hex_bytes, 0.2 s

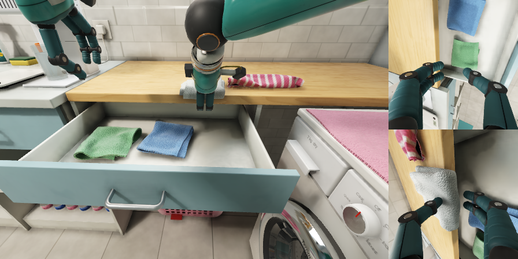R 30 174 447, 4 73 68, -4 68 -73, 40, tips 0 -29 146, 12 27 147, -12 27 147. L -229 74 366, 2 93 37, -4 37 -93, 36, tips 0 27 146, 12 -26 146, -12 -26 146. Base. Head 0 33. Camera 1063, 0 54 84, 100 0 0

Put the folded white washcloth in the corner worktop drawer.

7FA7D38098368127EEC3D8008268018007DA8008007DA7FF800800800800800800B5A800800800800800800800800800800800800800800
